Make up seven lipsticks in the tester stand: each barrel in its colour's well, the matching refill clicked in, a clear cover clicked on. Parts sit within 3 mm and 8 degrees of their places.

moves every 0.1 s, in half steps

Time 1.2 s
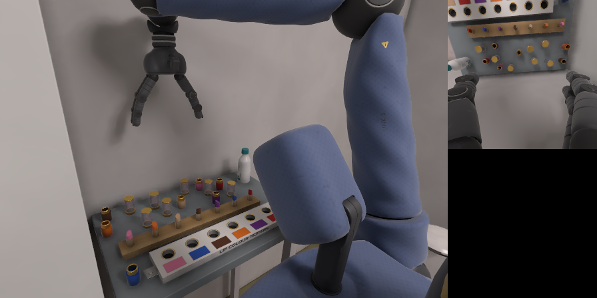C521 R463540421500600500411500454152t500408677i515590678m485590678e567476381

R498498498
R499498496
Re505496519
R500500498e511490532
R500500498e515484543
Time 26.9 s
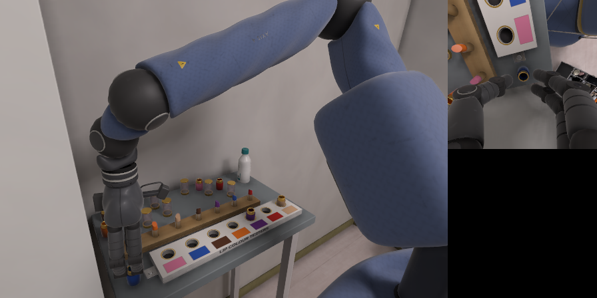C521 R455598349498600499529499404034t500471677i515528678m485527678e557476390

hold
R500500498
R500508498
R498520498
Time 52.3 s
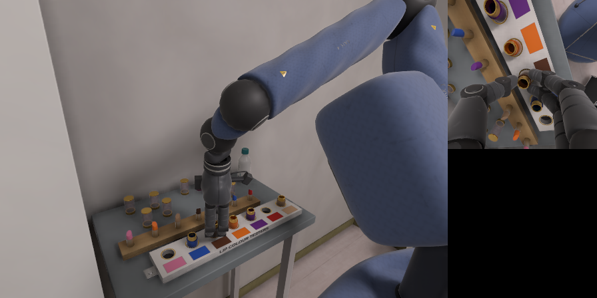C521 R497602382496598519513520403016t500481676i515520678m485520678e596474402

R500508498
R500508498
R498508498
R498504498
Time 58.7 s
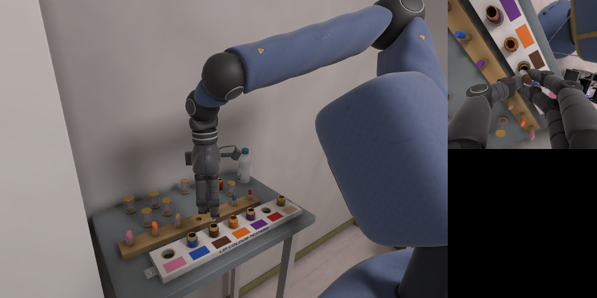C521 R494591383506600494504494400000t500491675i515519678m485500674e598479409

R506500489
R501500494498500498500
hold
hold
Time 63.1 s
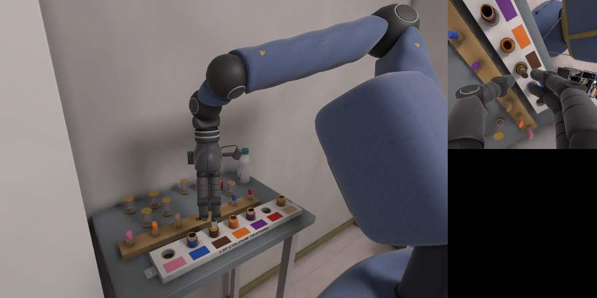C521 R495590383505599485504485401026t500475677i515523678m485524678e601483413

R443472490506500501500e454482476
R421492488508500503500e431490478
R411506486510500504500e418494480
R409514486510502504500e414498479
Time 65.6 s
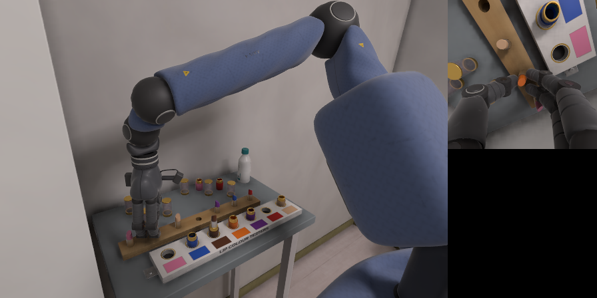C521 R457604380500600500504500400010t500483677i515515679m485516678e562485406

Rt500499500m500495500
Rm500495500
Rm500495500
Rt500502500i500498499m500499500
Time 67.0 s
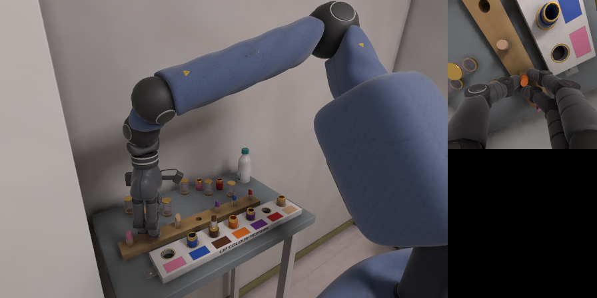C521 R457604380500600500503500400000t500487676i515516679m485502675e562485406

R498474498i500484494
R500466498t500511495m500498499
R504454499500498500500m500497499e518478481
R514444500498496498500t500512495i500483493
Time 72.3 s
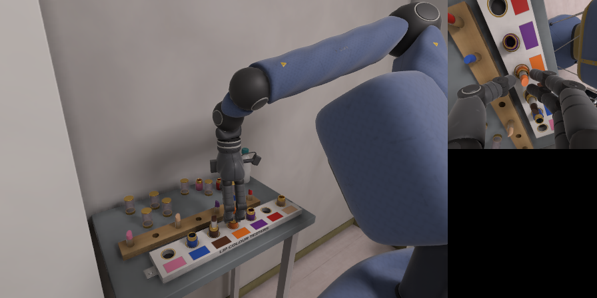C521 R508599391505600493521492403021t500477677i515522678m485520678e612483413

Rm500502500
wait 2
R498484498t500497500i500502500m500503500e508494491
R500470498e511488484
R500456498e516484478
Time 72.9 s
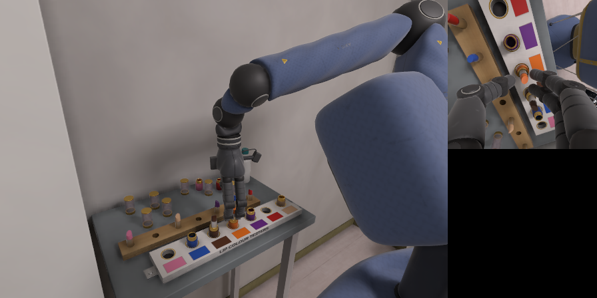C521 R508597391505600493521492403023t500476677i515522678m485522678e613481411

R496448501e512482478
R480456523502500500500e497486483
R462474544504500503500e479492490
R452502556507500505500
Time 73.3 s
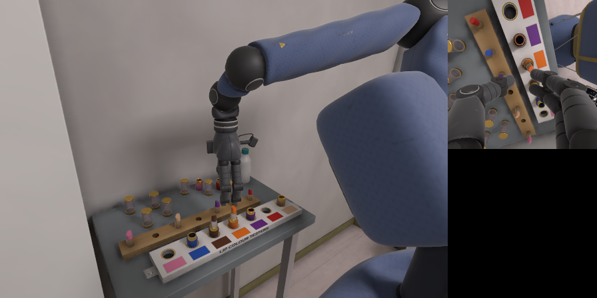C521 R504587396503600494521493403026t500475677i515523678m485524678e612478407

R456522555509500506500
R469528537509500506500
R485522518
R495512505504500503500
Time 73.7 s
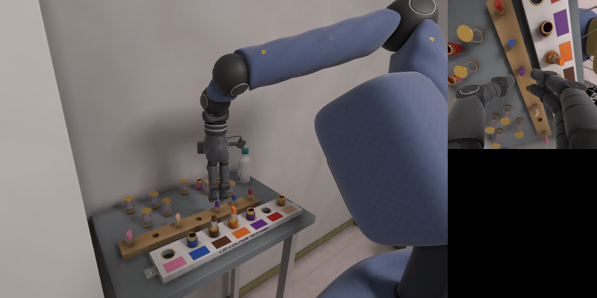C521 R497592406500600499521499402026t500475677i515523678m485524678e606480410

hold
hold
hold
R499512496
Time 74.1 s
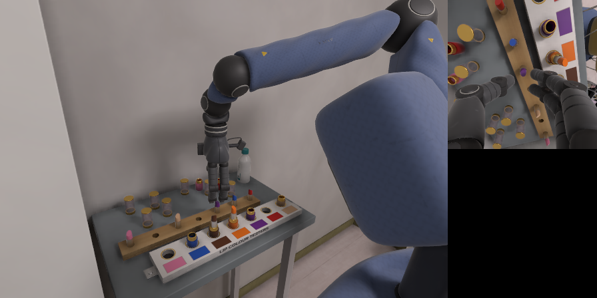C521 R497593406500600500521500402026t500475677i515523678m485524678e607481411

R499528496e492508513
R498538498
R498538498t500504500i500495500m500496500
R498532498t500505500i500494500m500495500
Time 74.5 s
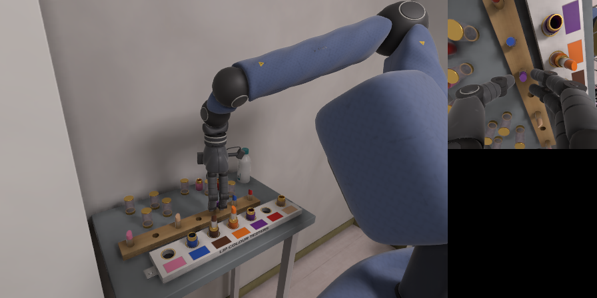C521 R497600406500600500521500402026t500475677i515523678m485524678e604483414

R500520498t500505500m500495500
R501508496t500505500i500494500m500495500
Rt500505500i500494500m500495500
R498498498t500505500i500494500m500495500
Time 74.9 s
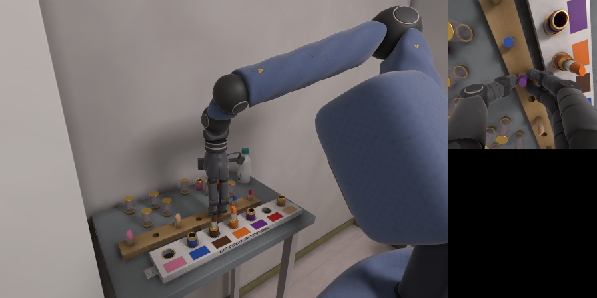C521 R497604406500600500521500402012t500481677i515516679m485517678e604485416

Rt500505500i500494500m500495500
Rt500499500i500499499m500495500
Rm500495500
Rt500499499m500495500
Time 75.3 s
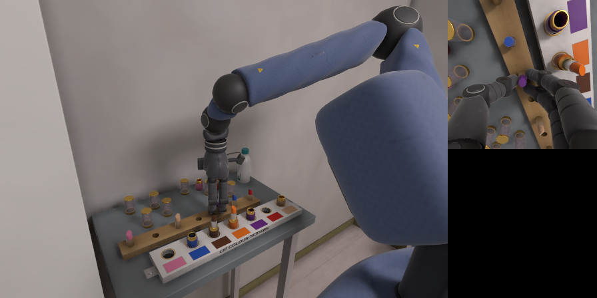C521 R497604406500600500521500402009t500482677i515515679m485512678e604485416

Rt500503499i500497499m500499500
Rt500510497i500493498m500496498
R498490498t500512496i500490497m500495497
R498482498
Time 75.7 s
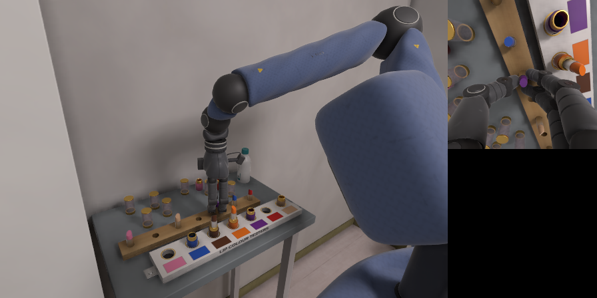C521 R497604406500600500521500402004t500485676i515515679m485507677e604485415

R498474498i500488495m500496498
R500466498t500509496i500487495m500497499e509486481
R511454496500500498500i500486495
R524444490499500496500t500509496m500498499
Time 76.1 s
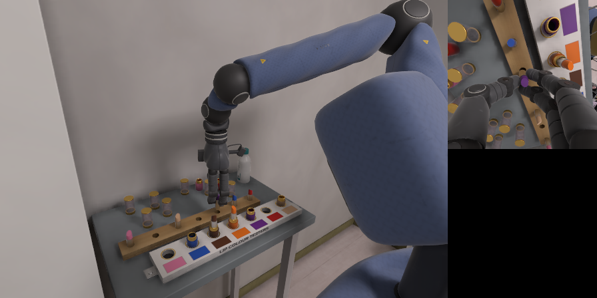C521 R498596406500600500521500402001t500486676i515515679m485503675e606481411

R553446485497500493500t500510496i500485494
R578458481495502493500t500511496i500484494m500498499
R587480481495502493500t500513495i500482493m500496499e570494484
R576504481495500491500t500515494i500481492m500495498e554500491
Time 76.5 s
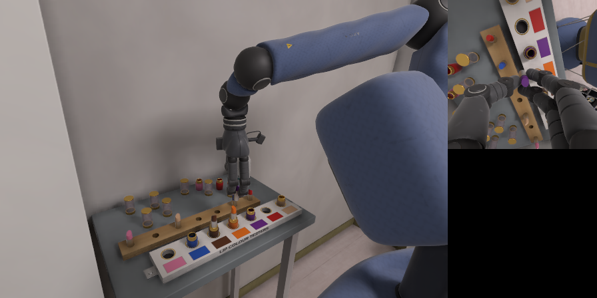C521 R513588402504600497520496402000t500487676i515516679m485502674e621478406

R549518484495500491500t500516492i500479491m500494497e528508503
R526522492497500493500t500518492i500477490m500494497
R511512496i500476490m500493497
R503502496m500494497
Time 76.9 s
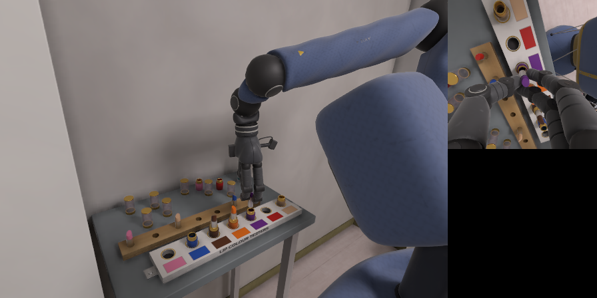C521 R521592400507600495520493402000t500488676i515516679m485499674e624480407

hold
hold
R500500498
R502502500496500501500
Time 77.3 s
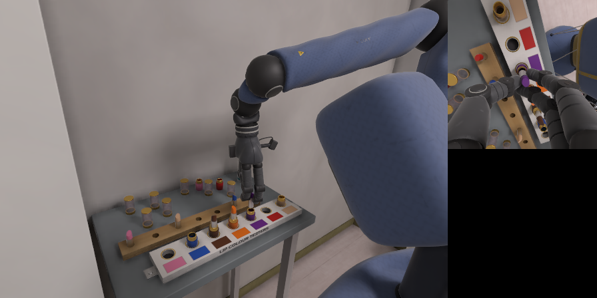C521 R521592400508600494520493402000t500488676i515516679m485499674e624480407

R502502500493500505500
R502506500
R500508498
R497508495
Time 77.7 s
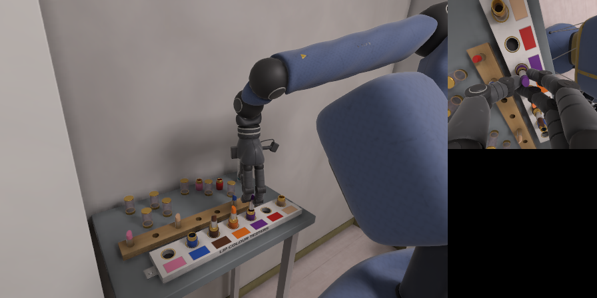C521 R522594401506599491521491403000t500488676i515516679m485499674e627483410

R497508495i500475489
R498508498
R500508498
R500510498
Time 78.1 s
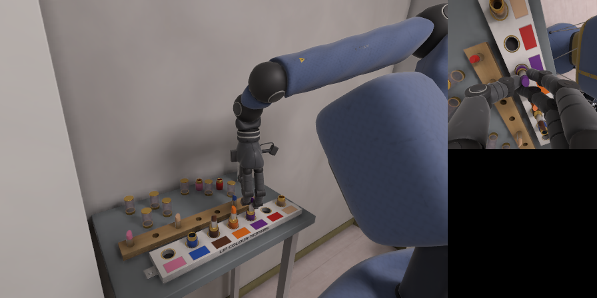C521 R521596401506599491521490403000t500488676i515516679m485499674e626484411

R498510498
R498508498
R498508498
R500508498
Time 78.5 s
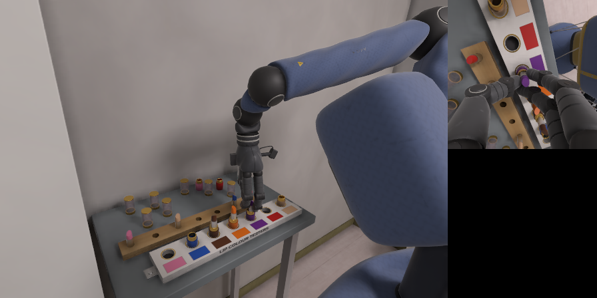C521 R521599401506599491521490403000t500488676i515516679m485499674e626485413

R501508496
R501510496
hold
R500508498
hold
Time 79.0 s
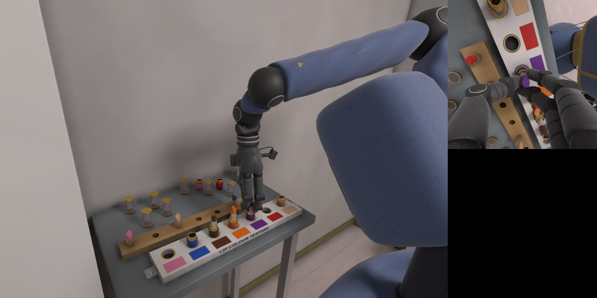C521 R521599401506599491521490403000t500488676i515516679m485499674e625485413

hold
R500502498e504500501
R500498498t500512495i500480492m500496498e504498499
Rt500504498i500493497m500499499e504502501
Rt500499500i500501500m500501500
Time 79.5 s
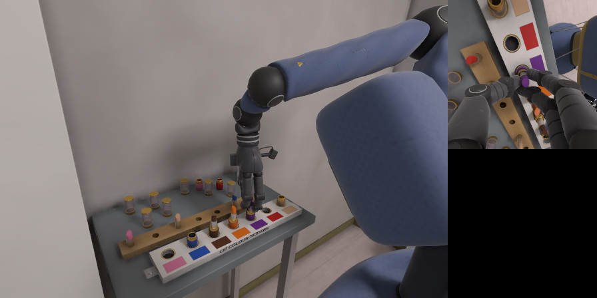C521 R521599401506599491521490403000t500487676i515516679m485499674e625485413

Rt500498500i500502500m500502500
Rt500497500i500503500m500503500
Rt500496500i500504500m500505500
Rt500491500i500506499m500515503
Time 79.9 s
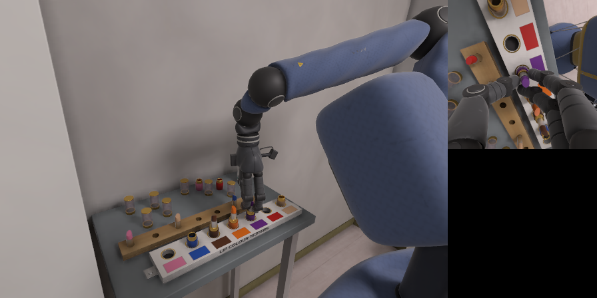C521 R521599401506599491521490403004t500484676i515519679m485502674e626485413

Ri500504499m500516504
Rt500496500i500501499m500514503
Rt500499501m500509502
hold
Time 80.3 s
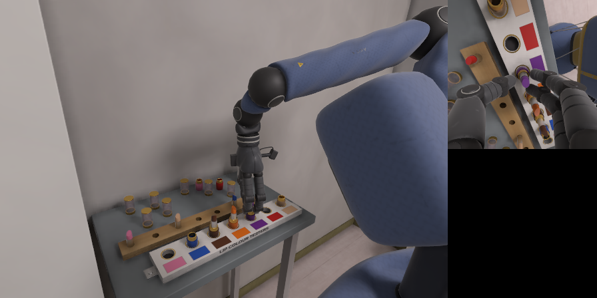C521 R522599401506599491521491403020t500477676i515523678m485517677e626485413

Ri500499500
hold
hold
R498484498t500498500i500502500m500503501
R498468498
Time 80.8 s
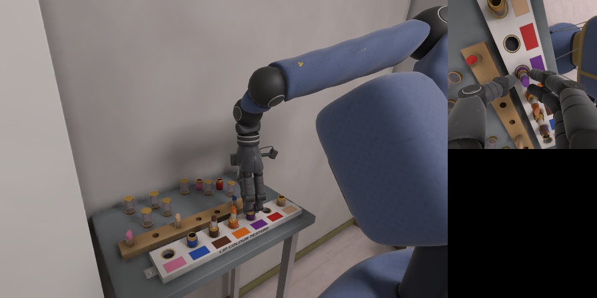C521 R521598401506599492521491403022t500477677i515522678m485521678e626484412

R499454496t500498500m500503500
R496448501e508482475
R480458523502502500500e493482481
R462474544506506503500e474490496
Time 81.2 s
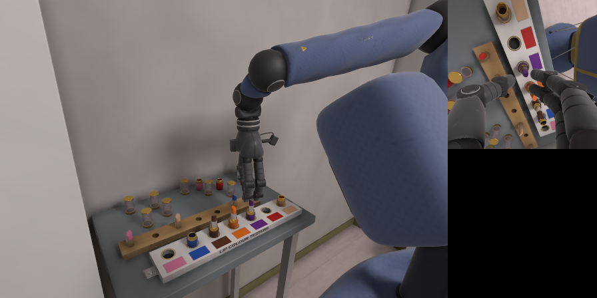C521 R521589402505600492520491403026t500475677i515524678m485523678e626480407

R452502553508508503500e468502511
R455524551511508506500e470512521
R469528535511508506500e482514519
R485522518507506505500e493510515
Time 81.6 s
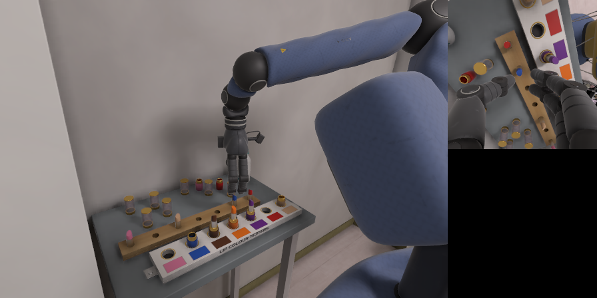C521 R511591414501600498514498401026t500475677i515524678m485524678e620482410

R493512505506504503500e500508510
Re503504505
hold
hold
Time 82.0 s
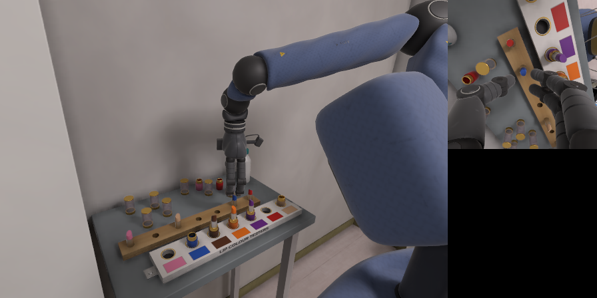C521 R510593415500600500512500401026t500475677i515524678m485524678e619482411

R500512498
R498528498
R498538498
R498540498t500505500i500495500m500496500
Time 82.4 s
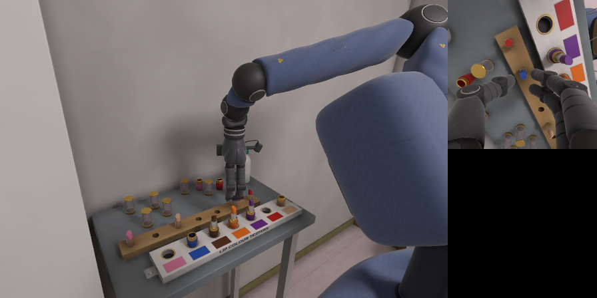C521 R510599415500600500512500401026t500475677i515524678m485524678e618485414

R500532498t500506500
R501520496i500494500m500496500e500508510
Rt500506500i500494500m500496500
R498500498t500506500i500494500m500496500
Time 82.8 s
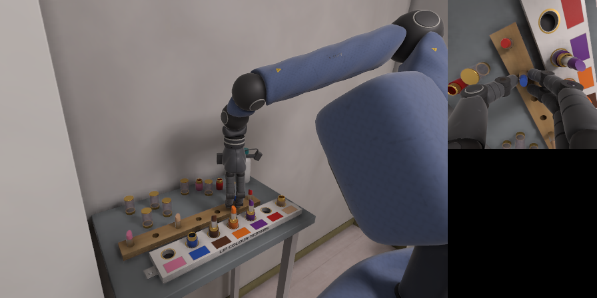C521 R510604415500600500512500401015t500481677i515518678m485519678e617486416

Rt500506500i500494500m500496500
Rt500501499i500499499m500495500
hold
Rm500495500
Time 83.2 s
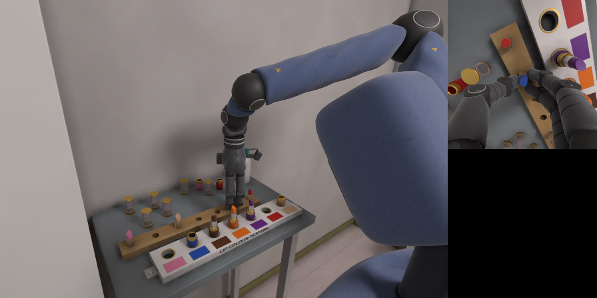C521 R510604415500600500512500401009t500484677i515517678m485514678e617486416

Rm500495500
Rm500495500
R498496498t500499500m500495500
R498490498t500504499i500497499m500498499
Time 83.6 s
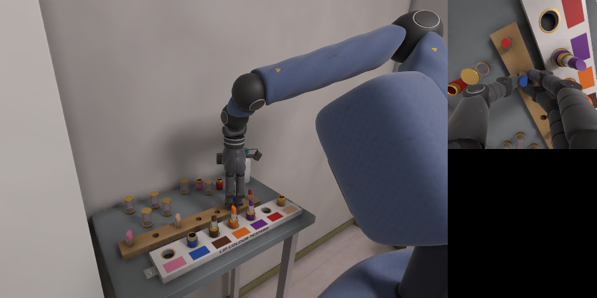C521 R510604415500600500512500401007t500484676i515517678m485510678e617486416

R498482498t500512495i500491496m500493496
R500474498t500520491i500485494m500488493
R499468496t500520491i500483493m500488494
R494460487t500517492i500481492m500491496
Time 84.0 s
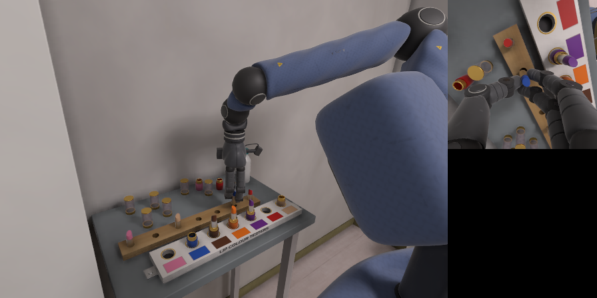C521 R510599415500600500512500401000t500489675i515517678m485501674e618485414

R484456475498500498500i500480492e492480478
R469456454496500497500i500479492e472476475
R456460436497500495500e457478476
R452468425e449480481
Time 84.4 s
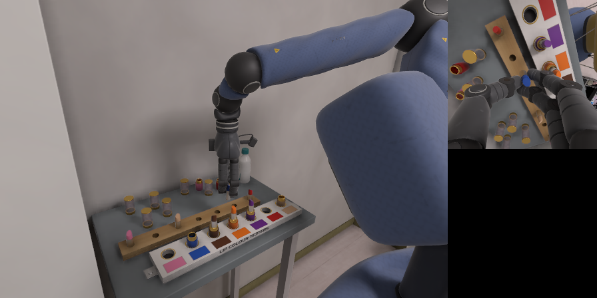C521 R504590406502600499512498401000t500489675i515517678m485500674e612480409

R449474422496500497500e446484482
R449478422496500497500
R451484422496500497500
R449490420496500497500
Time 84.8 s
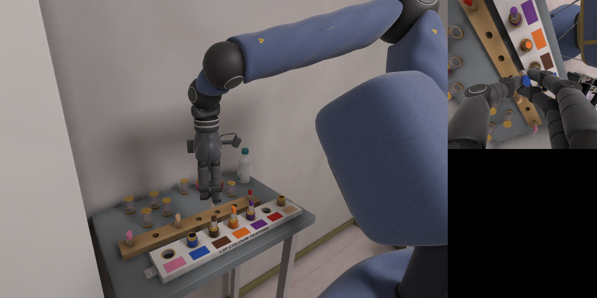C521 R493585389504600497512496401000t500489675i515517678m485500674e599476404

R449498422496500497500e437498491
R457512434494500497500e442504496
R467526447494500497500e450514507
R481528470t500515493i500478491e465518516
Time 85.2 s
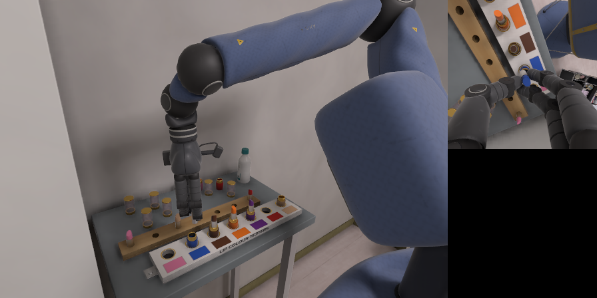C521 R483588375507600494512494401000t500489675i515517678m485500674e585476402

R492524486498500500500
R499512494
hold
hold
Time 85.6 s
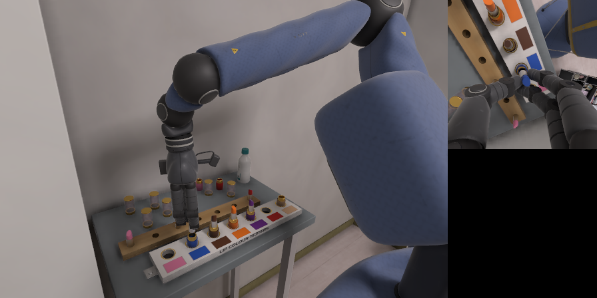C521 R482592373507600494512493401000t500489675i515517678m485500674e583478405

R498498498498500500500
R498500500494500501500
R500504502491500503500
R502506502
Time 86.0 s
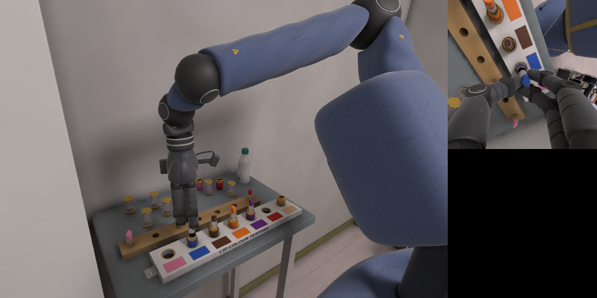C521 R482592373506599490512489401000t500489675i515517678m485500674e584480408

R500508498
R497510495
R499510496
R500510498500500502500
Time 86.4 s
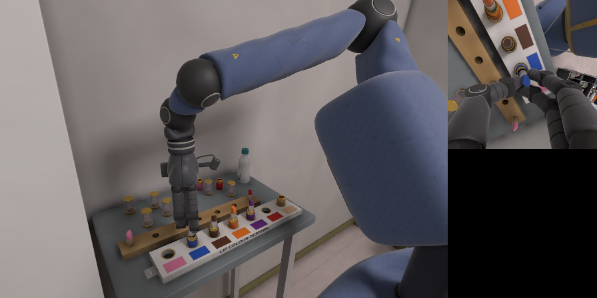C521 R482595373506599489512488401000t500489675i515517678m485500674e584482410

R500508498
R498508498
R498510498i500477490
R498510498
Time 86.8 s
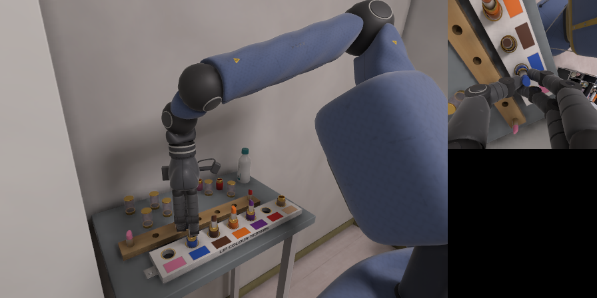C521 R482597374505599489512488401000t500489675i515517678m485500674e584483411

R498510498
R501510496
R501510496
R500508498
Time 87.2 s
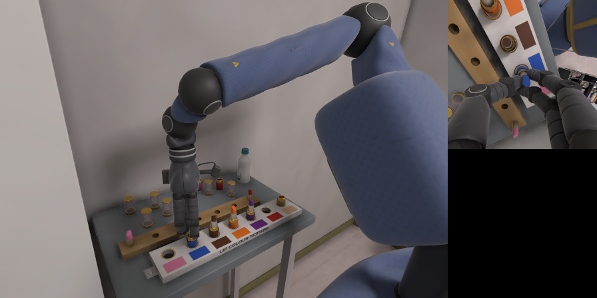C521 R482599373505599489512488401000t500489675i515517678m485500674e583484412

hold
hold
R498502498t500514494m500494497
R498500498t500511496i500482493m500495498
R500500498t500504498i500494498m500498499
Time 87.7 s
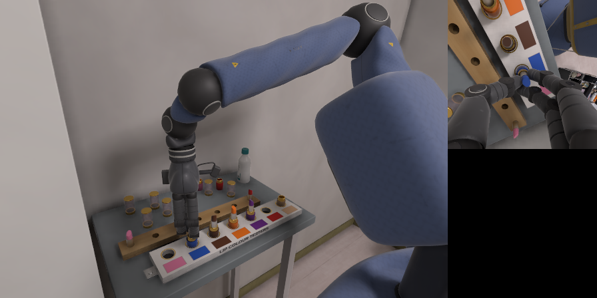C521 R482599374505599489512488401000t500488675i515517678m485500674e583484412

Rt500499500i500501500m500501500
Rt500498500i500502500m500502500
R499500496t500497500i500503500m500504500
Rt500496500i500504500m500505500
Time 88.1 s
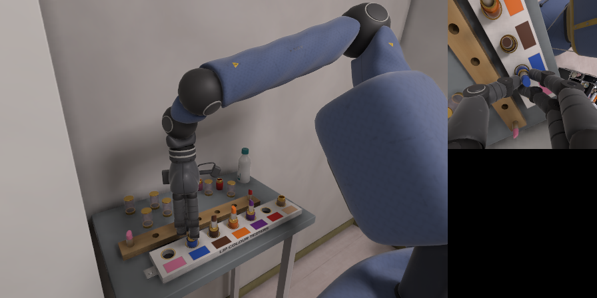C521 R482599373505599489512488401003t500486675i515520678m485503674e583484413

Rt500491501i500506500m500514503
Ri500504499m500515503
Rt500495501i500499500m500513503
Rt500498501m500508502
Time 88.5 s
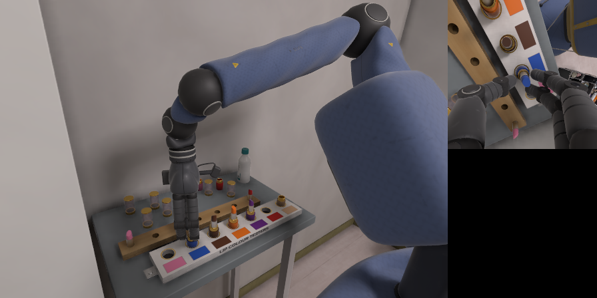C521 R482599373505599489512488401020t500478676i515523678m485517677e583484413

Rm500505501
Rm500503501
hold
hold
R500484498t500497500i500502500m500503500e504490489
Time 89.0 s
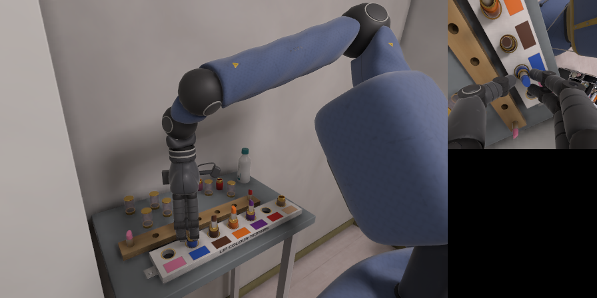C521 R482599373505599489512488401021t500478677i515521678m485521678e583484413

R500468498
R498454498
R496448501
R488450510502500500500
